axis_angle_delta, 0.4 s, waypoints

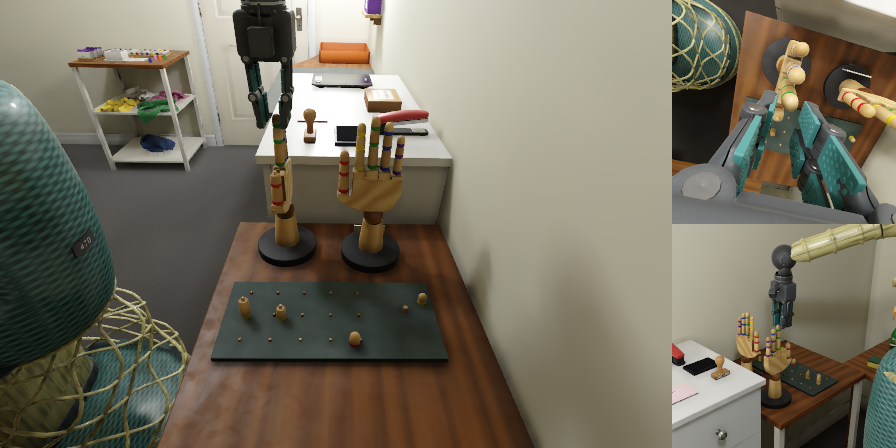R 580 51 316, 1 0 -100, 100 -4 1, 25. Base. Camera 674 -525 506, 2 81 -58, 100 -1 2

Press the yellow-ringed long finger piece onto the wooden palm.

position: -0.7 -4.4 0.0; rotation: 0.95 -0.30 -0.11 0.1; gripper: 3.0
base: 0.0 0.0 0.0
